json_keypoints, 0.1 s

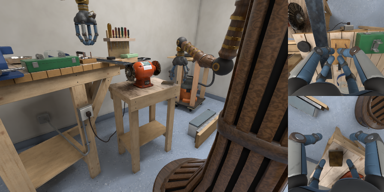R 530 -394 822, -1 0 -100, 28 96 0, 124, tips 0 -72 179, 71 0 179, 0 72 179, -72 0 179. L 824 234 1112, 0 0 -100, -82 58 0, 20, tips 0 20 179, 19 0 179, 0 -20 179, -19 0 179. Base. Camera -150 569 1123, 71 -59 -39, -64 -77 -1
{"right": {"points": [530.6, -393.5, 941.6, 509.4, -462.5, 821.8, 549.9, -324.5, 821.5], "thumb": [0.0, -71.7, 178.6], "index": [71.3, 0.1, 178.8], "middle": [-0.5, 71.6, 178.6], "ring": [-72.1, 0.3, 178.9]}, "left": {"points": [823.8, 233.9, 1231.7, 807.4, 245.2, 1111.7, 839.9, 222.3, 1111.7], "thumb": [0.0, 19.6, 178.8], "index": [19.4, -0.3, 178.9], "middle": [0.0, -19.7, 178.8], "ring": [-19.5, -0.3, 178.8]}, "base": [0.0, 0.0, 0.000]}

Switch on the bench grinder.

{"right": {"points": [530.5, -393.4, 960.5, 509.2, -462.6, 840.6, 549.8, -324.2, 840.3], "thumb": [0.0, -71.9, 178.6], "index": [71.7, 0.1, 178.8], "middle": [-0.7, 71.9, 178.9], "ring": [-72.0, 0.2, 179.0]}, "left": {"points": [823.4, 233.9, 1230.9, 807.3, 245.3, 1110.9, 839.7, 222.3, 1111.0], "thumb": [0.0, 19.4, 178.7], "index": [19.8, -0.5, 178.5], "middle": [0.0, -20.0, 178.9], "ring": [-19.9, 0.5, 178.4]}}
